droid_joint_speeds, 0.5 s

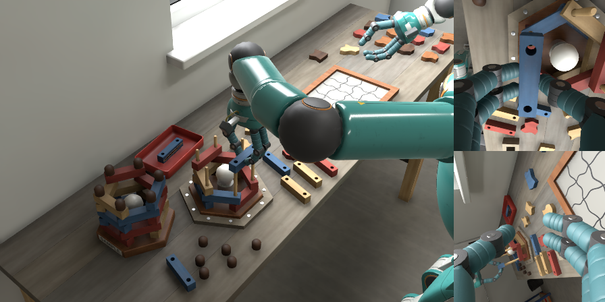R joints 95 88 -103 125 34 -5 -123, 489 -165 197, 56 66 -51, -33 -39 -86, 28, tips 0 -23 146, 12 22 147, -12 22 147. L joints 90 86 -82 103 -80 80 40, 444 374 167, -1 1 -100, 100 10 -1, 14, tips 0 16 144, 12 -15 146, -12 -15 146. Torso joints 476. Base. Camera -150 1027 924, 54 -54 -65, -71 -70 0

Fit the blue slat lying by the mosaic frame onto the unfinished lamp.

[0.00, 0.00, 0.00, 0.00, 0.00, 0.00, 0.00, 0.78, 0.000, 0.000, 0.000, 0.000, 0.000, 0.000, 0.000, 0.000, 0.000, -0.02, -0.01, -0.01, 0.00, -0.01, -0.02, 0.00, 1.00, 0.000, 0.000, 0.000, 0.000, 0.000, 0.000, 0.000, 0.000, 0.000, 0.000, 0.000, 0.000, 0.000]
